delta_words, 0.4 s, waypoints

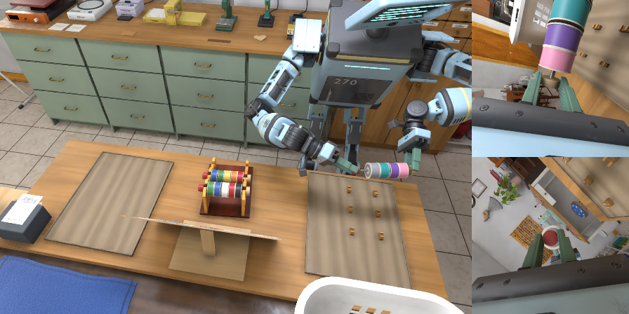R 371 750 648, 87 29 -40, -1 82 57, 25. L 562 750 651, -25 38 -89, -4 91 41, 30. Base. Camera 955, 0 73 68, 100 0 0

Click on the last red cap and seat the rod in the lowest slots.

R away 1 tipleft 1 close 25 L left 8 up 1 ccw 1 close 30 B500500500
